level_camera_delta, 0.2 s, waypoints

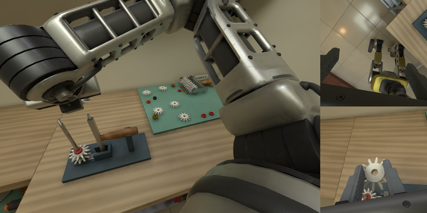R -216 176 279, -40 62 68, 86 0 50, 32. L -396 -30 -27, 0 100 0, 70 0 72, 110. Base. Head -46 37. Camera 1271, 0 60 80, 100 0 0

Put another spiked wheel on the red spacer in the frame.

R482506452500503500494 L500500500500500500500 B499500500
